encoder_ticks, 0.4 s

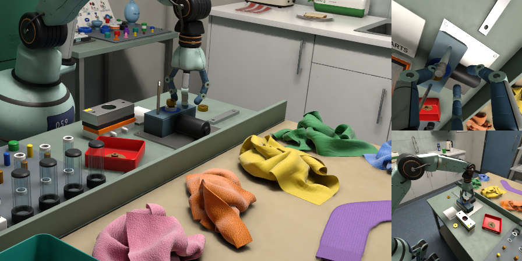R joints 15 31 68 3 70 -5, 560 -152 92, 0 -1 -100, 98 -19 0, 50, tips 0 -38 147, 26 16 147, -25 15 146. Torso joints 148. Base. Camera 1170 -1481 570, -37 86 -36, 91 42 6
2222,2400,2824,2081,2840,1991,50,0,-38,147,26,16,147,-25,15,146,148,0,0,2048

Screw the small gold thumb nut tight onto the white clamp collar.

2252,2420,2793,2088,2852,1958,34,0,-26,145,26,15,147,-26,16,146,148,0,0,2049
